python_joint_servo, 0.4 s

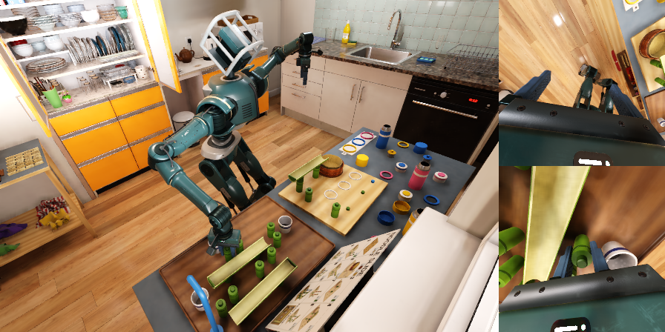R joints 86 102 -113 91 -89 62 -115, 261 -610 50, 1 0 -100, -97 -22 -1, 31. L joints 148 80 -112 119 -63 115 -117, 302 359 388, 1 0 -100, 34 -94 1, 110. Torso joints 365. Base. Camera 596 -1062 896, -34 71 -62, 92 39 -6
right.servo_j([1.500, 1.783, -1.979, 1.581, -1.553, 1.085, -2.006])
right.gripper.move(0.031)
left.servo_j([2.576, 1.393, -1.946, 2.078, -1.099, 2.010, -2.033])
left.gripper.move(0.110)
torso.move(0.365)
base.move(0.000, 0.000, 0.000)

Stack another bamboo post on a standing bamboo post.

right.servo_j([1.520, 1.864, -1.773, 1.667, -1.574, 1.311, -1.994])
right.gripper.move(0.024)
